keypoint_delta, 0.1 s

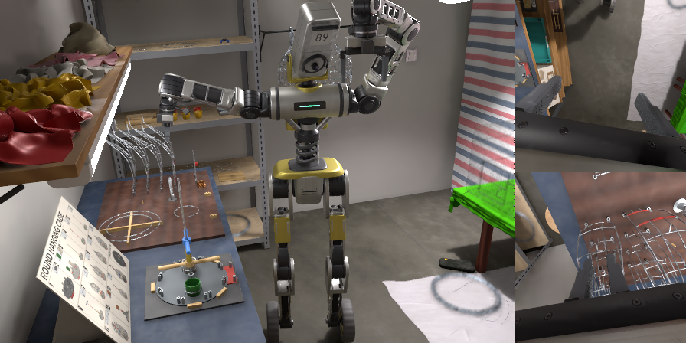R -435 584 1841, -15 99 -3, 21 0 -98, 21. L 304 260 1312, 0 100 0, 100 0 -1, 110. Base. Camera 791, -2 38 92, 100 6 0

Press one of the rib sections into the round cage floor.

R516467503503500481495500521 L500500500 B500500500
